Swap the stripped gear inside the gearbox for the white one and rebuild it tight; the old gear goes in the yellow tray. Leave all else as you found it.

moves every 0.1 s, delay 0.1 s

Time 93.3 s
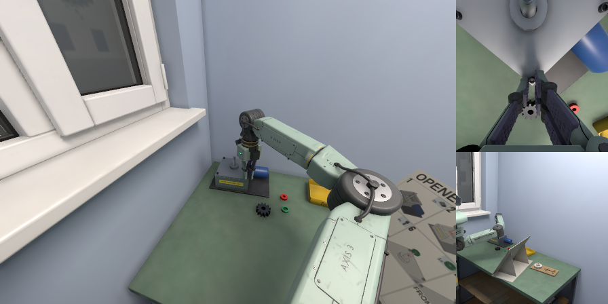C531 R523609383499600500580501560009e569563307

R502500502499439499500
R502500502500440500500e499500501
R501500502500438500500
R501500502500440500500
R500500503499438500500
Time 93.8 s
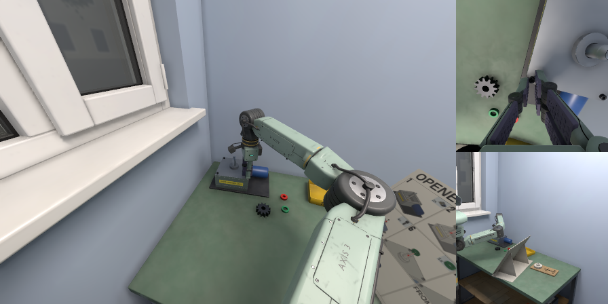C531 R524609385500600500484500599009e569565308

R499500502500438500500
R499500502500438499500e498497501
R498500501500439499500e498491499
R497500501500439500500
R497500501500443500507
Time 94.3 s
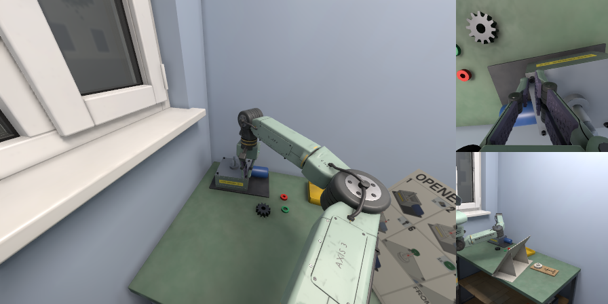C531 R523609386501600500405501530009e568565309

R498500500500462500500
R499500500500485500500
R500500500500496500500
hold
hold
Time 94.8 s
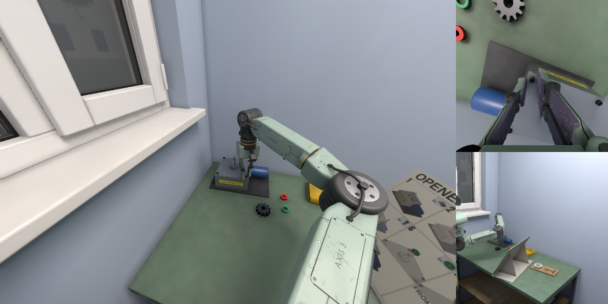C531 R522609386500600501401500485016e568566309

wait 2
R500493501
R501486502500503500510
R502484506500514500500
R503489511500528500500
R505492517501542500500
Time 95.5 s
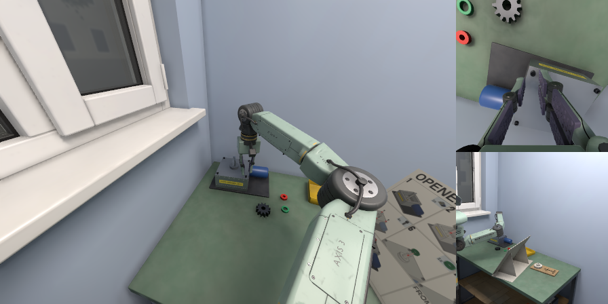C531 R523604388500600501400500498025e566564310

R506493521502551500500
R507495523502556500500
R506498524502556500500
R507499525502557501500
R507500524502556501500
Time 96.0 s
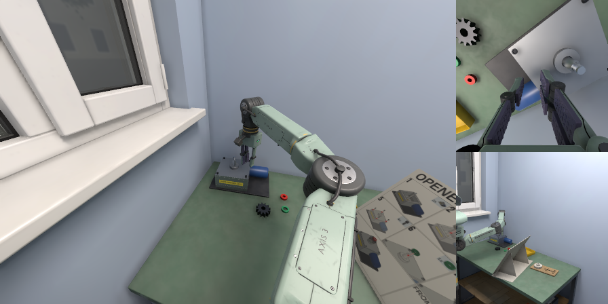C531 R526602398501600502432500573026e558560315

R508501524502557501500
R506503523503555501500
R506505523503555501500
R505507520503550501500
R504509516502539501500
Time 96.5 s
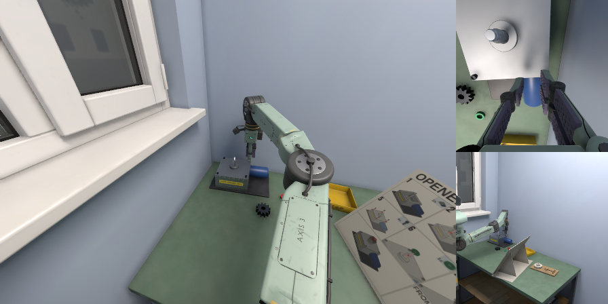C531 R529603410501600504526496597026e548560322

R504510511502529501500
R502507506501516501500
R501502502501505500500
hold
hold
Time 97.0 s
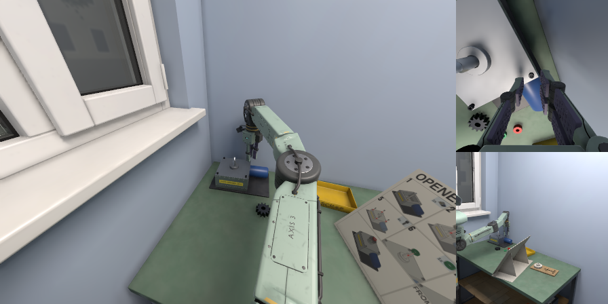C531 R531606415502600505565495576026e543562324

R499504500501500500492
R499508501
R500510500
R500509500
hold
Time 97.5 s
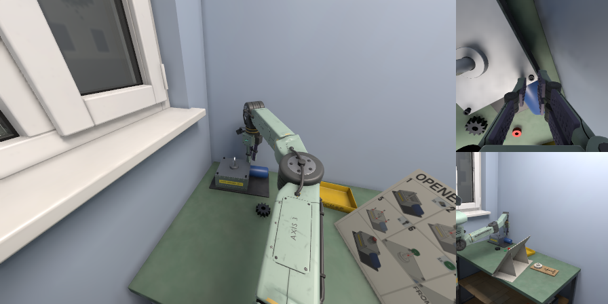C531 R531609415502600506565494576018e545563324

R500502500
hold
R500500500500499500482
hold
R500500500500500500500
hold
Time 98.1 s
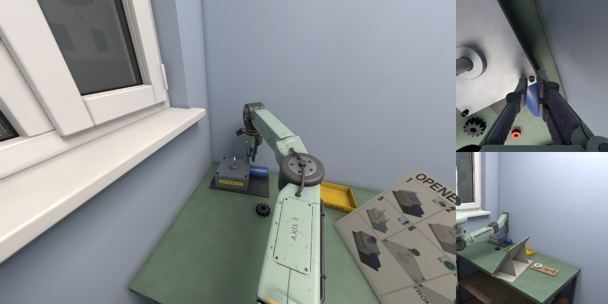C531 R531610415502600506564494577014e546564324

hold
hold
hold
hold
hold
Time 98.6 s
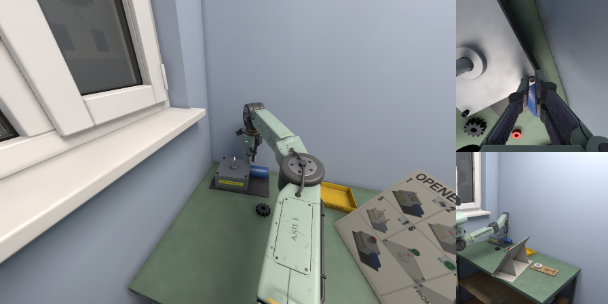C531 R531610415502600506564494576008e546564324

hold
R501500501500479499500
R501500502499458498500
R501500503499448497500
R501500503499448496500
R500500503500447496500
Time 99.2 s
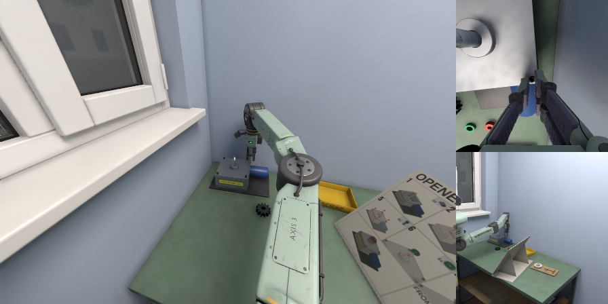C531 R531610416501600506522494597008e544564324

R499500503499447497500
R499500503499448497500
R499500503499448497500
R498500502500448497500
R498501502500447497500
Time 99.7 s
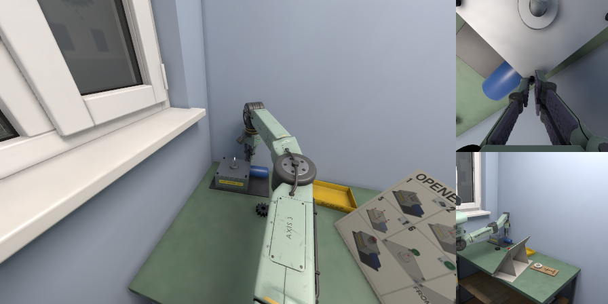C531 R531610417501600506433497574008e542565326

R497501501499447497500
R498501501499451497510
R498501501499467497508
R499500500500485499500
R499500500
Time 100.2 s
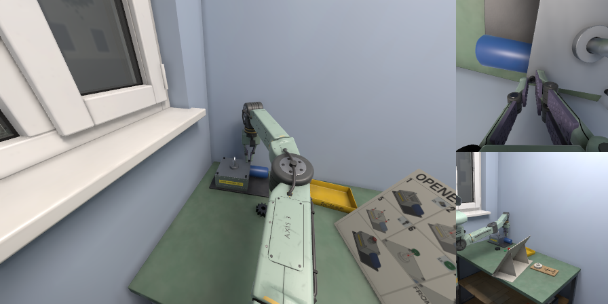C531 R530610418502600506400502500014e541566326

R501500500500500500500
hold
hold
hold
hold
R501500500500523501500
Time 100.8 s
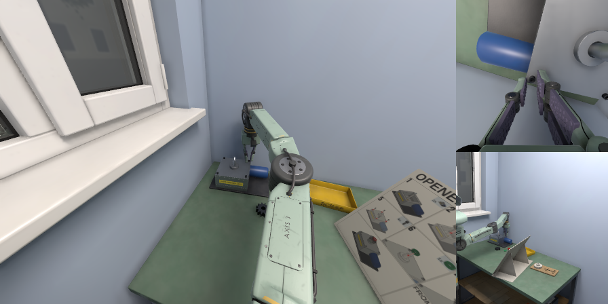C531 R529610418502600506400502497016e541565326

R502500499501546502500
R503500499501556503500
R503500498501558504500
R502500498501558504500
R502500498501557503500
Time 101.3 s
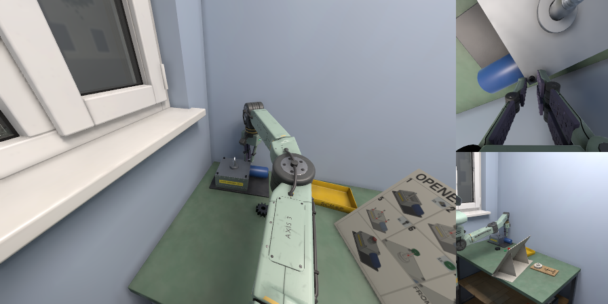C531 R531610417501600506424498565016e542565326

R501500497501557503500
R501500497501557503500
R500500497501557503500
R499500497501559503500
R498500497502557503500
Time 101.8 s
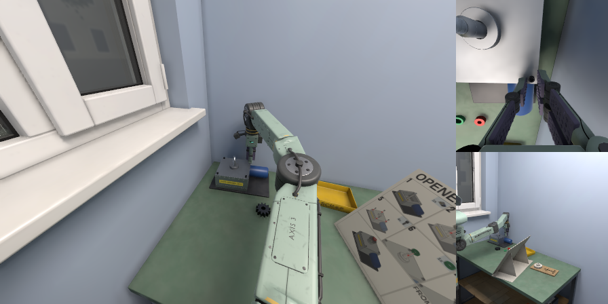C531 R531610416502600506517494598016e544564325

R498500497502555503492
R499500498501536503500
R500501500500515501500
hold
hold
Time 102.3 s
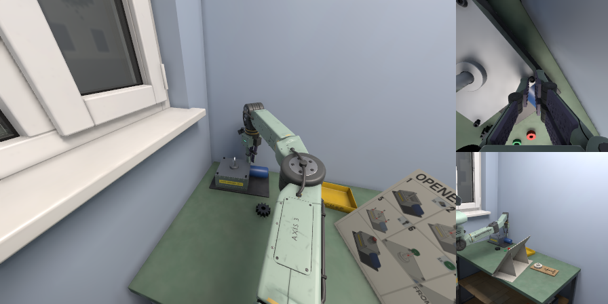C531 R530610415502600506579495561009e546563324

R501501500500500500497
hold
R501501500500496500500
R501500501499477499500
R502500502499456497500
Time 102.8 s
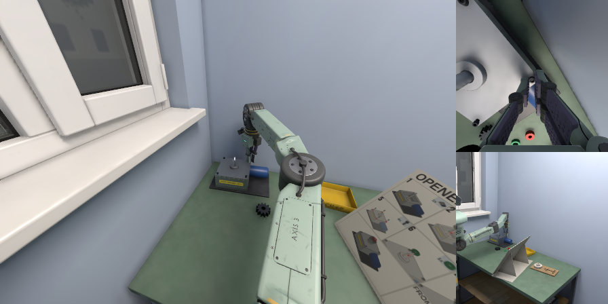C531 R530610415502600506578495563008e546563324

R502500503499445497500
R502500503499442497500
R501500503499443496500
R500500503499443496500
R500501503499442496500
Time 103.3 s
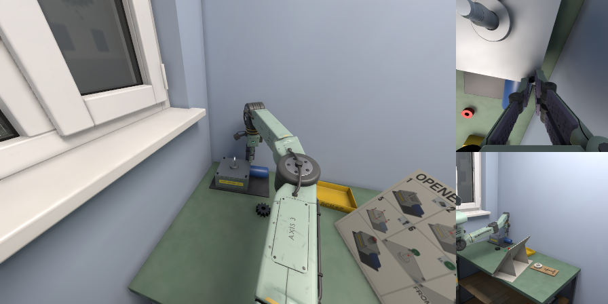C531 R531610416501600506498494600008e544564325

R499501503499442497500
R499501503499443497500
R498501503499443496500
R498501502500442496500
R498501502500446497508
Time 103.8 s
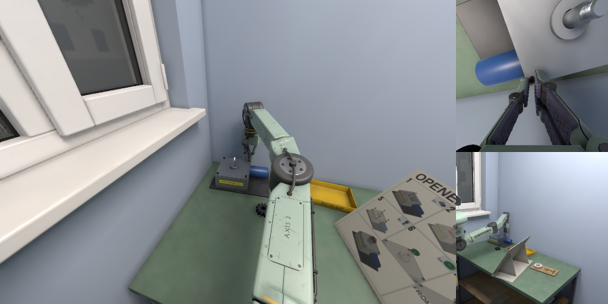C531 R530610418502600505413499549008e541565326

R499501501500465498500
R499501501500485499500
R499500500500496500500
hold
hold
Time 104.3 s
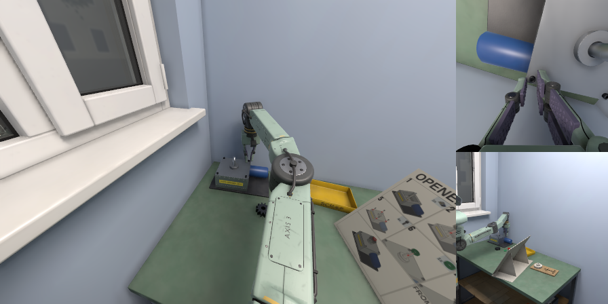C531 R529610418501600506400502497016e541565326

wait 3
R501500500500523501500
R503500500500546502500
R503500499501558503500
R503500498501558503500
R503500498501557503500
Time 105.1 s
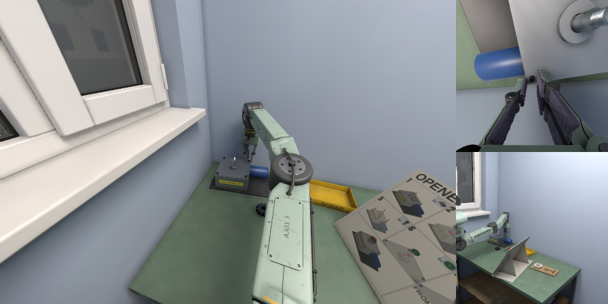C531 R530610418502600506412499548016e541565326

R502500498501557504500
R501500497502557503500
R500500496502557503500
R500500496501559503500
R499500497501557504500
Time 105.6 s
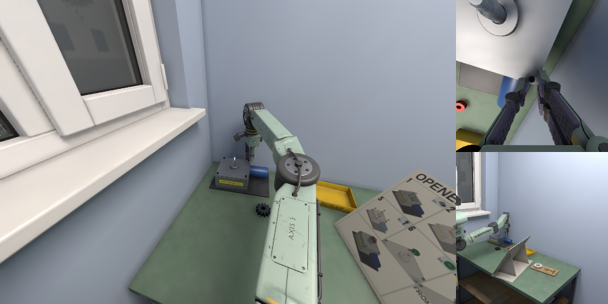C531 R531610416502600506486494599016e544564325

R498500498501557504500
R498500498501554503491
R499500499501536502500
R500500499500516501500
hold
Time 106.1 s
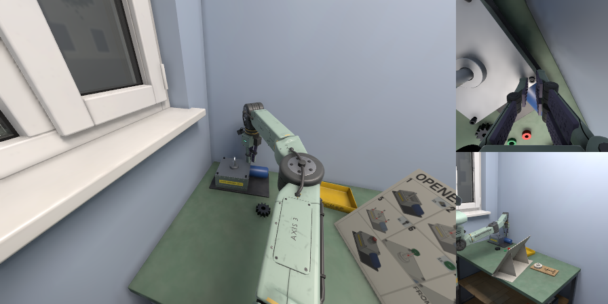C531 R530610415502600506575495566012e545563324

hold
R501500501500477498500
R502500502500454497500
R502500503499443497500
R502500503499443497500
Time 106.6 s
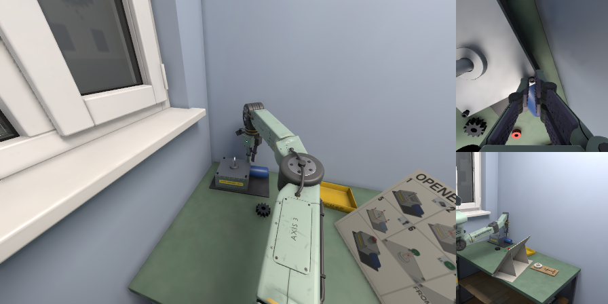C531 R531610415502600506556494583008e545564324

R501500503499441496500
R501500503499442496500
R500500503499442496500
R499501503499442496500
R499501503499442497500
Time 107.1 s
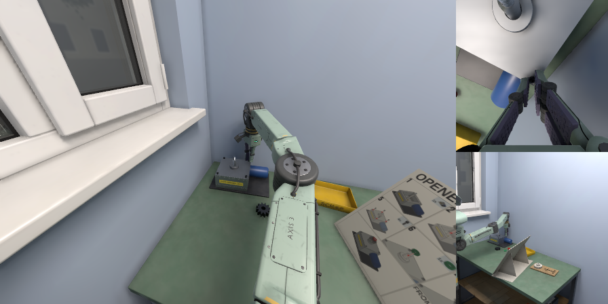C531 R531610417502600506458496591008e543565325

R498501503499443497500
R498501502499442497500
R498501502500446497508
R499501501500465498500
R499501501500484498500
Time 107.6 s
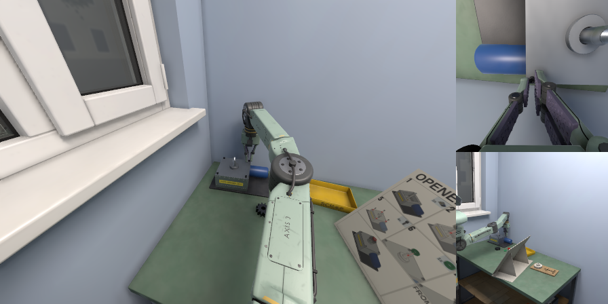C531 R530610418501600505401500511009e541565326

R499500500
hold
hold
hold
hold
R501500500501523502500
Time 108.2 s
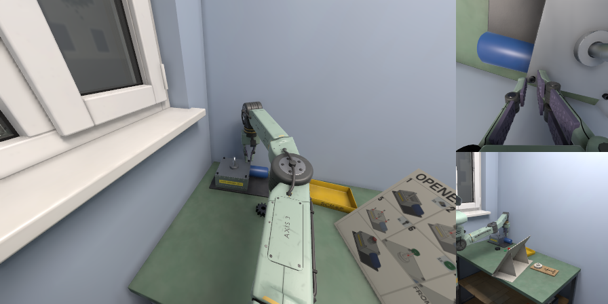C531 R529610418502600506400502497016e541565326

R502500500501546503500
R503500499501556503500
R502500498501557503500
R503500498501558504500
R502500497501559504500
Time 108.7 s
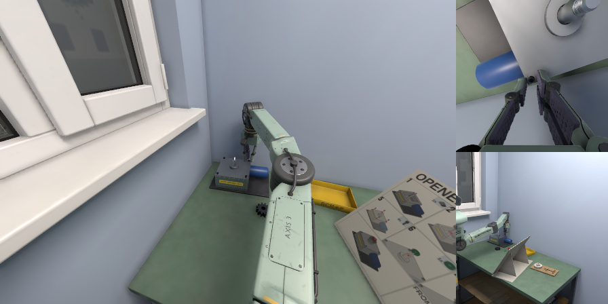C531 R530610417502600506423498564016e542565326

R501500497501557503500
R501500497501558503500
R501500497501559503500
R499500497501558503500
R498500497502558504500
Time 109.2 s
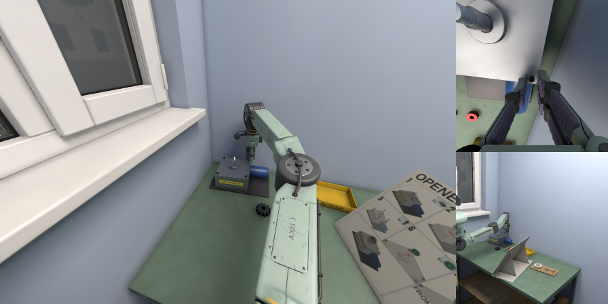C531 R531610416502600506506494600016e544564325

R498500497502555503491
R499500498501537502500
R499500500500516501500
hold
hold
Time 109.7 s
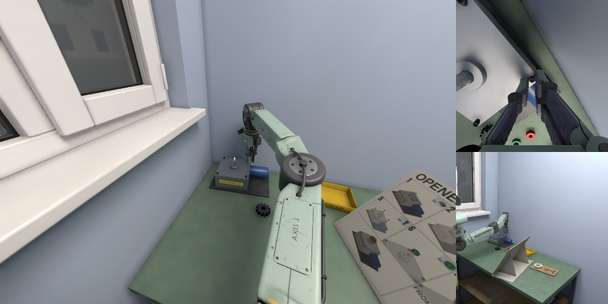C531 R530610415502600506578494562010e546563324

hold
R500500500500500500500
hold
hold
R502500501500477499500
R502500502499454497500
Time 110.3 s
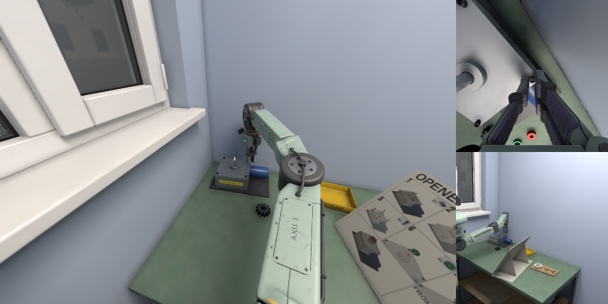C531 R530610415502600506579495561008e546563324

R502500503499443497500
R502500503499442497500
R501500503499442496500
R500500503499443496500
R500500503499443496500
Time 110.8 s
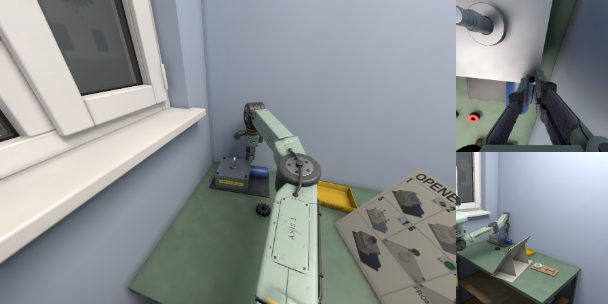C531 R531610416501600506497494600008e544565325

R499500503499442497500
R499501503499442497500
R498501503499443497500
R498501502500443497500
R498501501500446497508
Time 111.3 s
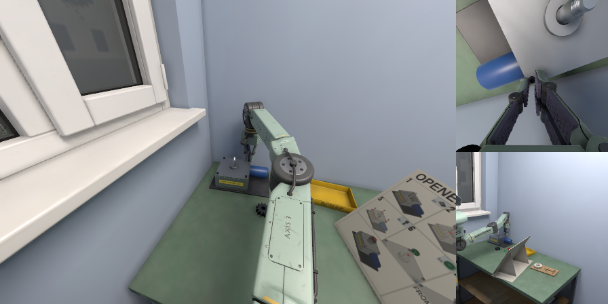C531 R530610418501600505412499548008e541565326

R498501501500464498500
R499501501500484498500
hold
hold
hold
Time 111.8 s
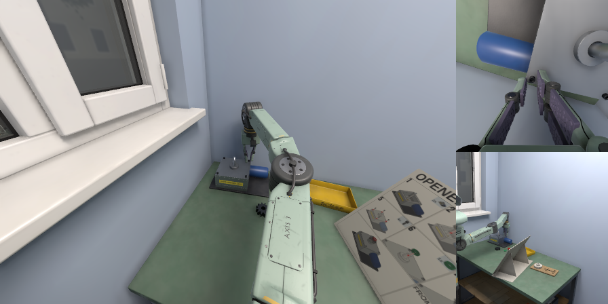C531 R529610418502600506400502497016e541565326

hold
hold
R502500500500523502500
R503500499501546503500
R503500499501557503500
R502500498501557503500
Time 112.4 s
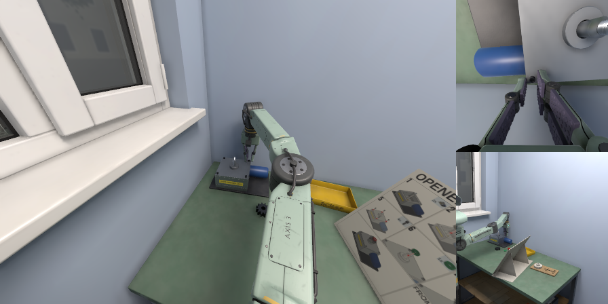C531 R530610418502600506404500529016e541565326

R502500498501558504500
R502500497501558504500
R501500497501557503500
R501500497501557503500
R500500497501557503500
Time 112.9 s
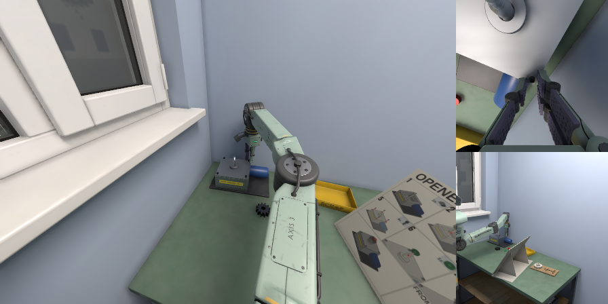C531 R531610416502600506485495599016e543565325

R500500497501559503500
R498500497501558503500
R498500498502554503491
R499500499501536502500
R500500499500516501500
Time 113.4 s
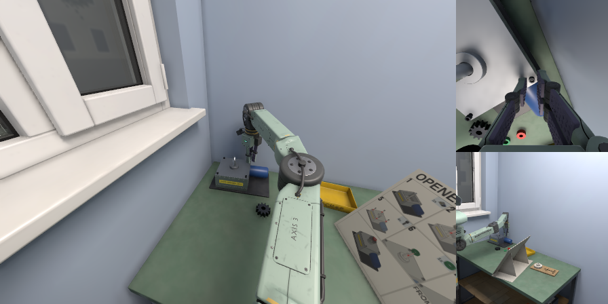C531 R531610415502600506575494566014e545564324

R500500500500504501500
hold
hold
hold
hold
R501500501500477498500
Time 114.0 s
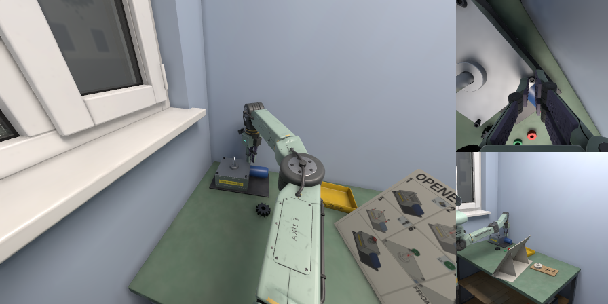C531 R530610415502600506579495561009e546564324

R502500502499453497500
R502500503499442497500
R501500503499442497500
R501500503500442496500
R500500503499443496500
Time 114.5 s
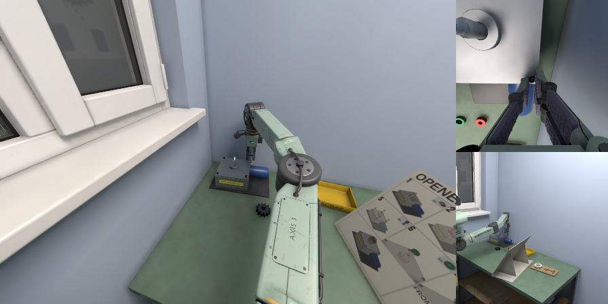C531 R531610416501600506518494598008e544564325

R500500503499443496500
R499500503499442497500
R498500503499443497500
R498500502499443497500
R497500502499443496500
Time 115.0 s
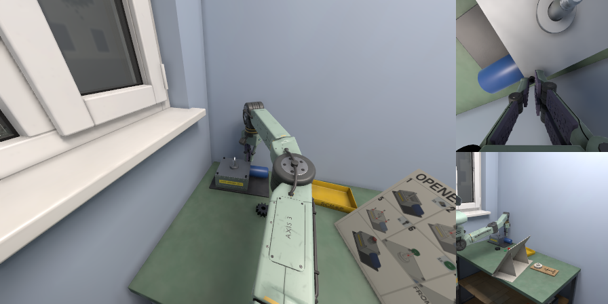C531 R530610418501600506418498557008e542565326

R497500501499446497508
R498500501500464498500
R500500501500484499500
hold
hold
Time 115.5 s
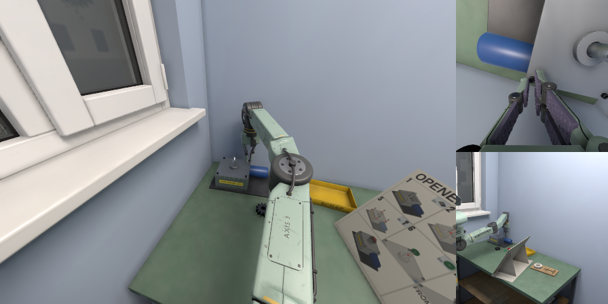C531 R529609418502600505400502497009e540565327

R500501500
hold
hold
hold
R501500500501523502500
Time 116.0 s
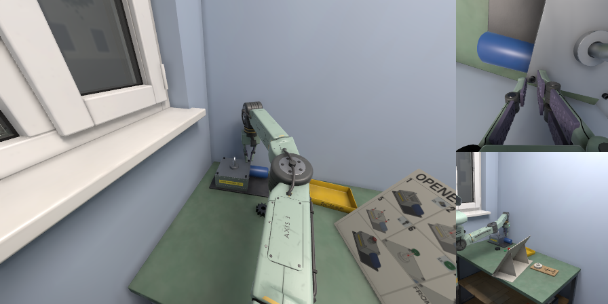C531 R530610418502600506400502497016e540565326

R502500499501546503500
R503500499501557503500
R503500499501557503500
R502500498501557503500
R502500497501558504500
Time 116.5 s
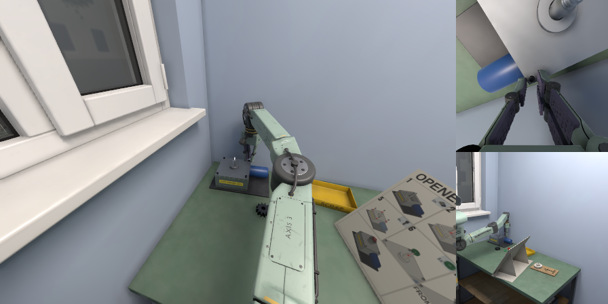C531 R531610417502600506430497572016e542565326

R501500497501558504500
R501500497501558503500
R500500497501557503500
R499500497501559503500
R499500497501559504500
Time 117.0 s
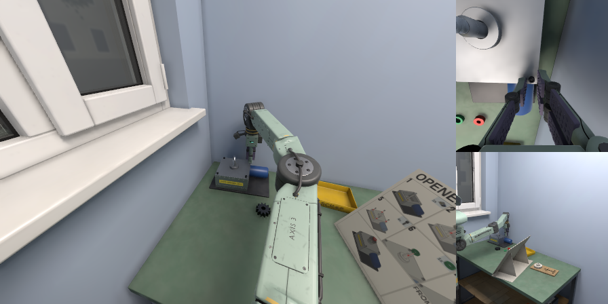C531 R531610416502600506527494596016e544564325

R498500497501554503491
R499500498501535502500
R499500500501515501500
R500500500
hold
